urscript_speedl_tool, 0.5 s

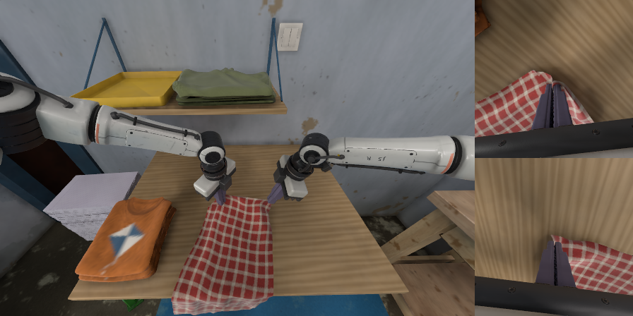R 122 475 334, -23 96 13, 1 14 -99, 2. L -58 477 331, 2 99 13, 58 -12 80, 2. Base. Head 0 40. Camera 1383, 0 65 76, 100 0 0

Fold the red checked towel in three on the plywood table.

speedl(in_tool([0.000, 0.000, 0.000, 0.00, 0.00, 0.00]), a=5) # right
rq_move(255) # right
speedl(in_tool([0.000, 0.000, 0.000, 0.00, 0.00, 0.00]), a=5) # left
rq_move(255) # left
set_base([-0.006, 0.000, 0.000])
set_head([0.00, 0.00])
